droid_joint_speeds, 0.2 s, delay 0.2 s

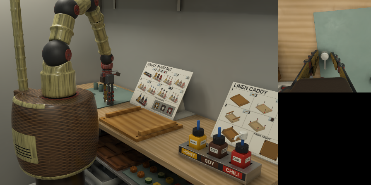R joints -18 30 40 81 0 29 -145, 578 177 33, -1 0 -100, 30 95 0, 46. Torso joints 345. Base. Camera -937 -1148 664, 78 56 -28, 58 -82 0

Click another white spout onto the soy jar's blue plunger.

[0.00, 0.01, 0.00, 0.00, 0.00, 0.00, 0.01, 0.84, 0.000, 0.000, 0.000, 0.00]
